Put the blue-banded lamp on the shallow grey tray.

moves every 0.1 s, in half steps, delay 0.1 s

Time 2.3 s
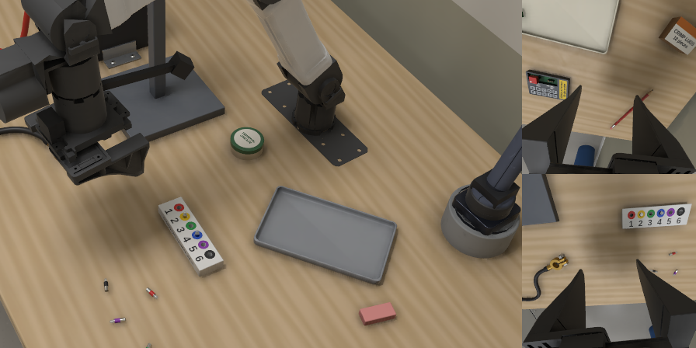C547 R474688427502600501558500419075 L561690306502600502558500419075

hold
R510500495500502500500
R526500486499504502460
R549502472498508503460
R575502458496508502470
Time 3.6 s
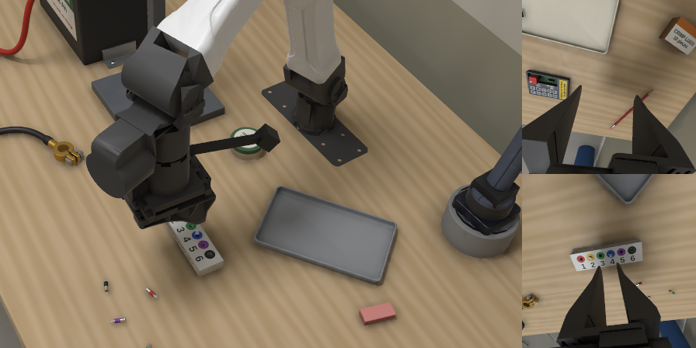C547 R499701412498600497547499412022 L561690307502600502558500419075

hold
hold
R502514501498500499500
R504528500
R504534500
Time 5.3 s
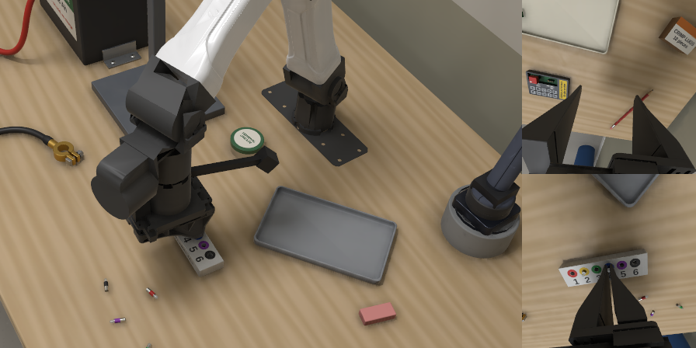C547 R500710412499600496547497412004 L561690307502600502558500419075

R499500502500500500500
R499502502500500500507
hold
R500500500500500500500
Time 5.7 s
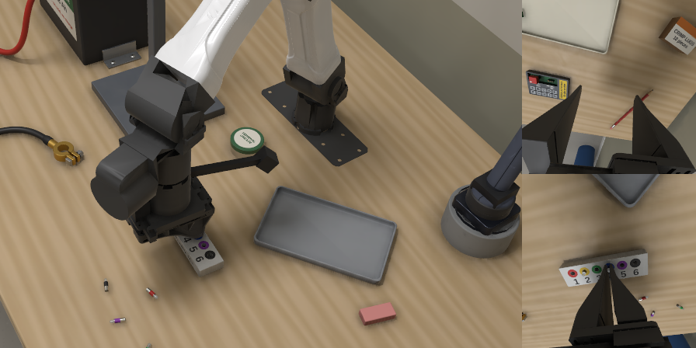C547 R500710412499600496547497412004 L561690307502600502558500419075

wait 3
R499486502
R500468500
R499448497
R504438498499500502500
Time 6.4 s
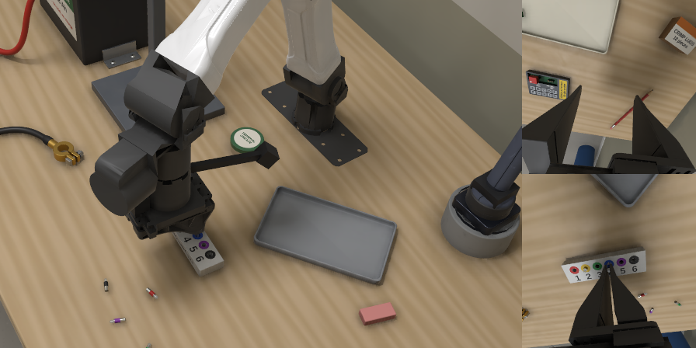C547 R500706412500600497547497412004 L561690307502600502558500419075

R531442503
R566456509500500500500
R593472510
R605486511
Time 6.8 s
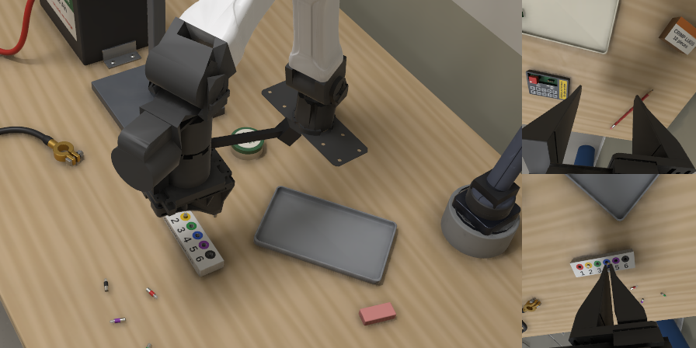C547 R508697413500600496547497412004 L561690307502600502558500419075

R607500512
R606506513
R604510512501500498500
R597510512
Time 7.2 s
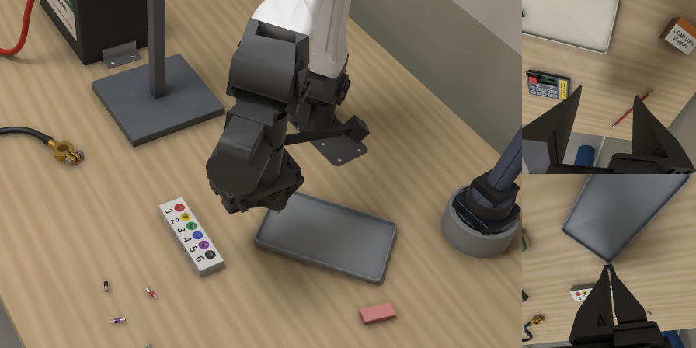C547 R529696414500600497547497412004 L561690307502600502558500419075

R578520512
R556530512
R535536508500500500500
R521532504
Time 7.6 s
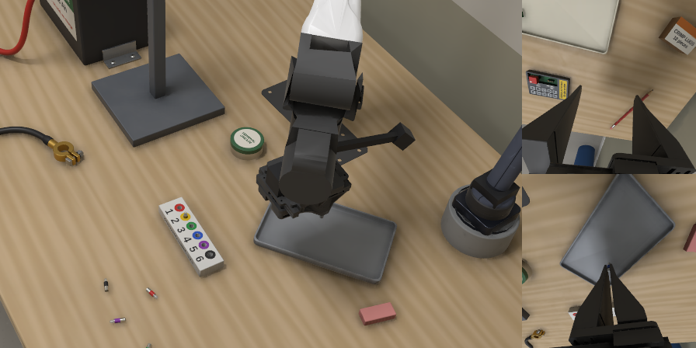C547 R544701416501600497547497412004 L561690307502600502558500419075

R511520502500500500500
hold
hold
hold
R501514503
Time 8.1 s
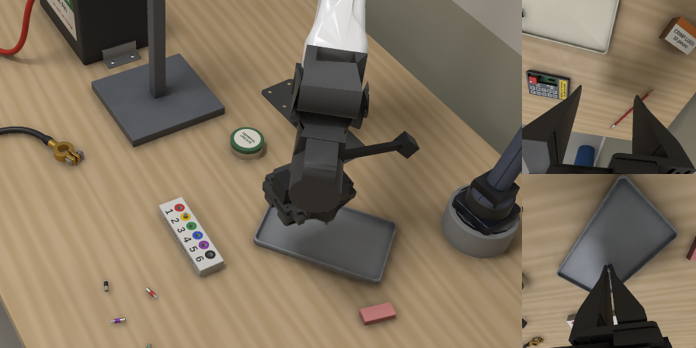C547 R545704417501600497546496412004 L561690307502600502558500419075

R501524503
R500528504
R499524502
R500518500
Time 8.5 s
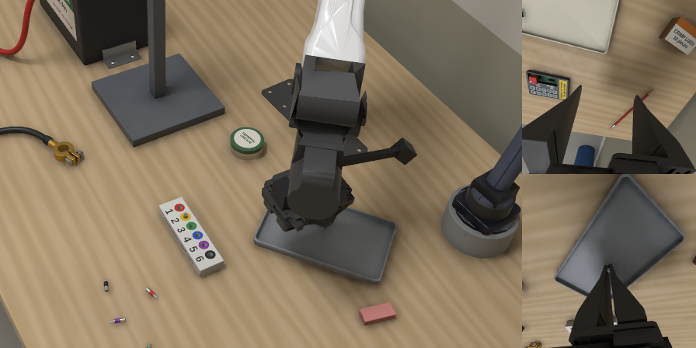C547 R545708417501600497546497411004 L561690307502600502558500419075

R501514498
R502510501501500498500
hold
hold
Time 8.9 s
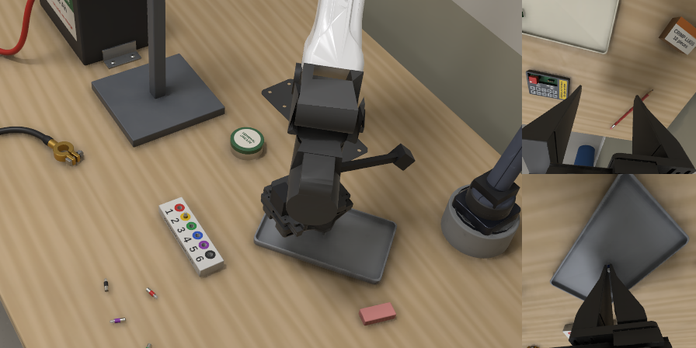C547 R545710417502600497546496411004 L561690307502600502558500419075

R501504503500498500520
hold
R501504503501500498500
hold
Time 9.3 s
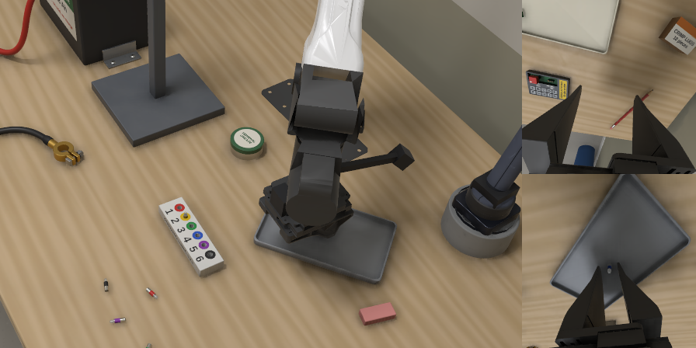C547 R545710417501600497547496412024 L561690307502600502558500419075

R502498501
R500488500
R496474500
R497454498
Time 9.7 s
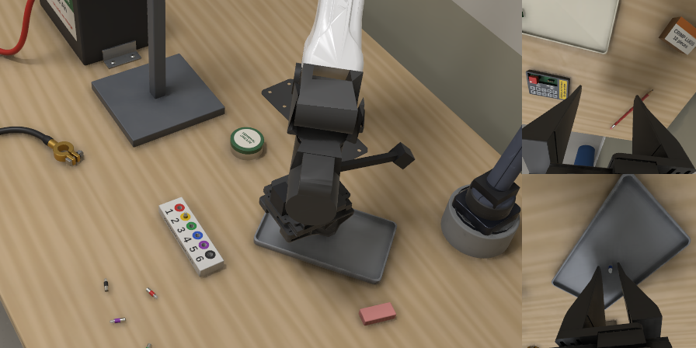C547 R545708417502600498547497412024 L561690307502600502558500419075

R499440497
R502428497
R501424498
R501432498
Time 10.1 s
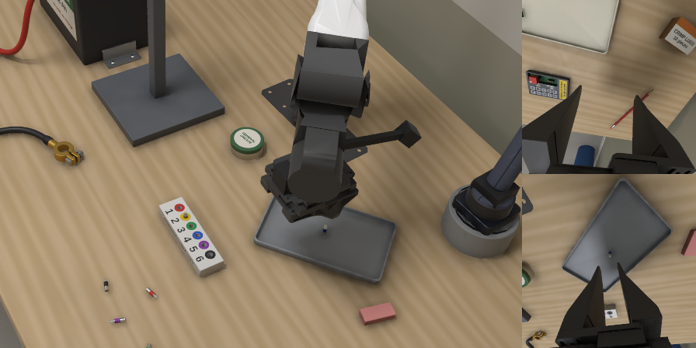C547 R545697417502600497547497412024 L561690307502600502558500419075

R501446498
R501470498
hold
R503494499
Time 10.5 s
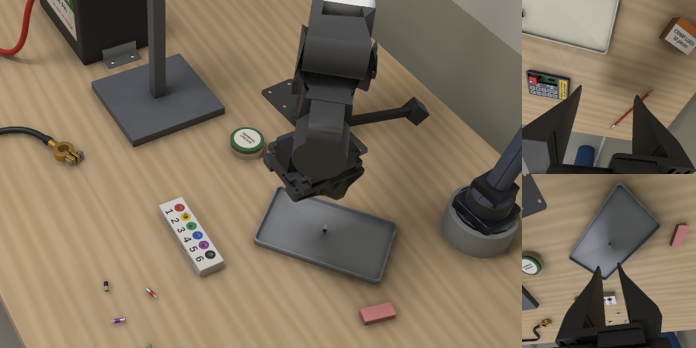C547 R545689417502600497547497412024 L561690307502600502558500419075

hold
hold
hold
hold
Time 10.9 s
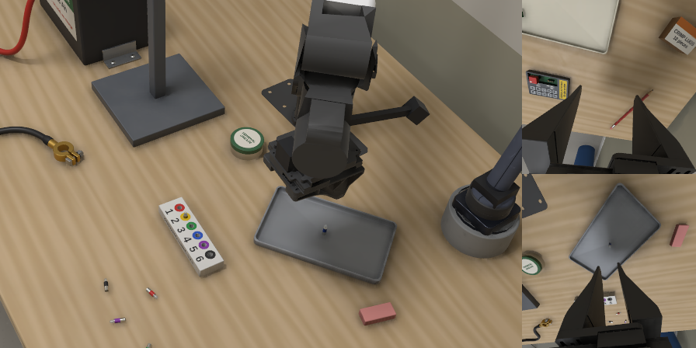C547 R545689417502600498547497412024 L561690307502600502558500419075

hold
hold
hold
hold
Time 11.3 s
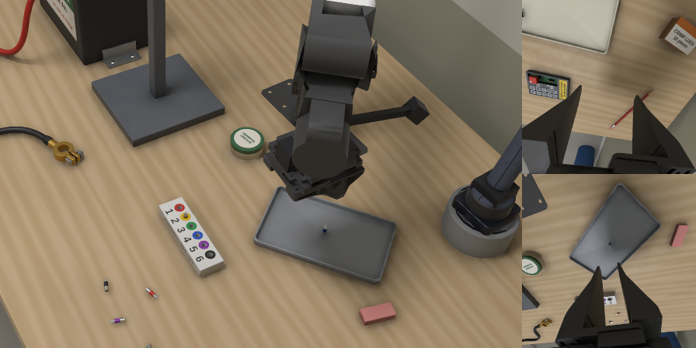C547 R545689417502600498547497412024 L561690307502600502558500419075

done
